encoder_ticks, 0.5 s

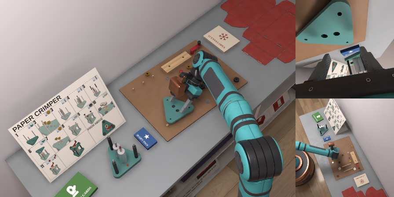R joints 9 8 105 37 90 -119, 655 36 89, -21 64 -74, -97 -24 7, 67. Camera -152 376 1403, 55 -14 -82, -34 -94 -7
2155,2134,3241,2466,3076,695,67

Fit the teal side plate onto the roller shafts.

2164,2148,3249,2468,3079,699,67
